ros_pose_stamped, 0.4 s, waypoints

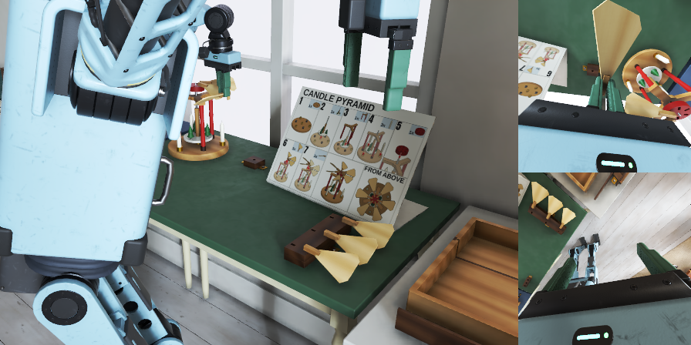R 352 -320 456, 0 0 -100, 0 -100 0, 110. L 303 484 251, 4 3 -100, -52 86 0, 9. Base. Camera 57 -886 613, 23 88 -41, 97 -25 0
right_pose: {position: {x: 0.3521, y: -0.3203, z: 0.4561}, orientation: {x: -1.000, y: 0.001, z: 0.000, w: 0.001}}
right_gripper: {position: 0.1100}
left_pose: {position: {x: 0.3029, y: 0.4836, z: 0.2512}, orientation: {x: -0.268, y: 0.963, z: 0.007, w: 0.024}}
left_gripper: {position: 0.0088}
base: {forward: 0.0000, left: 0.0000, turn_left: 0.000}

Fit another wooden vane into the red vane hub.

right_pose: {position: {x: 0.3519, y: -0.3203, z: 0.4561}, orientation: {x: -1.000, y: 0.001, z: 0.000, w: 0.000}}
left_pose: {position: {x: 0.2480, y: 0.6053, z: 0.3064}, orientation: {x: -0.478, y: 0.878, z: 0.011, w: 0.016}}
left_gripper: {position: 0.0000}
base: {forward: -0.0002, left: 0.0001, turn_left: 0.000}
